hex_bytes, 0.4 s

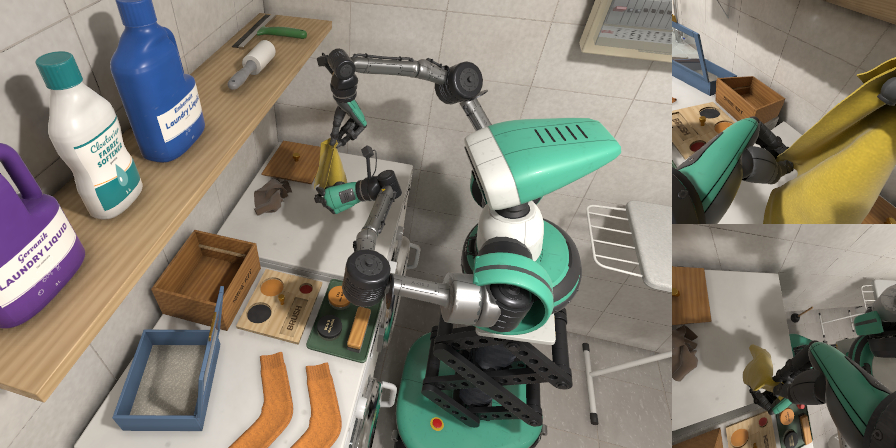R 1 693 1028, -43 87 -24, 76 49 41, 0, tips 15 38 126, 24 50 126, 7 49 127, -10 43 56, -22 42 51. L -45 852 1005, -50 52 69, 81 0 59, 0, tips 14 -39 125, 23 -48 125, 5 -49 126, -10 -41 56, -22 -41 51. Base. Camera 1043, 0 70 71, 100 0 0

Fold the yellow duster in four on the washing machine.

8328C582B7FC758506FFF8008008008008008008008008008008008008008008007D17DF75174B70590FFFF8008008008008008008008008007F47EE7F87FB7F27F8800800800
